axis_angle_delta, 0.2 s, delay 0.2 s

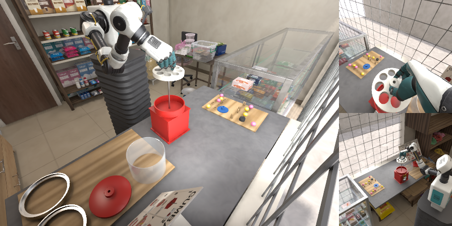R 607 -281 353, -1 43 -91, 100 1 -1, 11, tips 15 29 124, 15 64 125, 6 45 62, -10 43 56, -22 42 51. Base. Camera 943 -788 584, -44 66 -61, 84 54 -3

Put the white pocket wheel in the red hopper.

position: -0.2 0.0 -5.0; rotation: 0.19 -0.89 0.41 2.4; gripper: 0.0; thumb: 0.1 1.5 -0.4; index: 0.3 -1.5 -0.5; middle: 0.0 -0.1 0.1; ring: 0.0 -0.1 0.0; little: 0.1 0.0 0.0
base: 0.0 0.0 0.0
